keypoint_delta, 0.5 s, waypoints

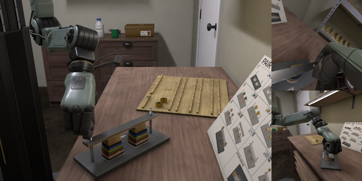R -132 353 613, 0 100 0, -3 0 -100, 1, tips 22 40 129, 24 68 131, 8 52 86, -13 48 77. Base. Camera 452, -1 35 94, 100 2 0

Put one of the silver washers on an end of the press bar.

R500508500500500495500500504t500501499i500498499m500500500r500500500 B500500500
